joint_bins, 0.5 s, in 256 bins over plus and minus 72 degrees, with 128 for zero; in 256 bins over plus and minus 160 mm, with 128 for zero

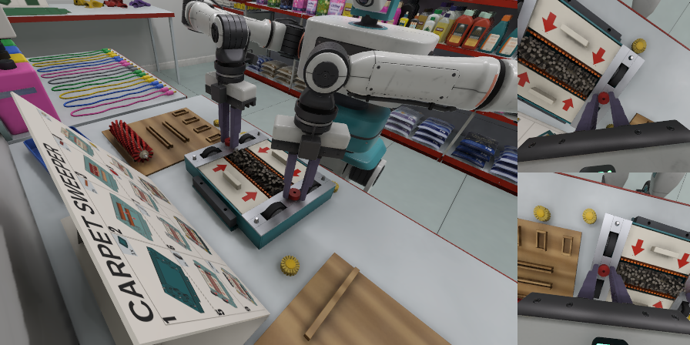R joints 105 39 -95 107 -78 91 -111, 431 -152 69, 0 0 -100, 4 100 0, 26. L joints 107 25 -100 91 -74 87 97, 473 90 69, 0 0 -100, -53 85 0, 25. Torso joints 231. Base. Camera 821 239 428, -62 -45 -65, -64 77 8

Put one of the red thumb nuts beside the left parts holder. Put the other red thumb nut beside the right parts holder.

125 128 132 127 127 131 53 0 132 127 123 128 132 125 199 0 127 128 128 128
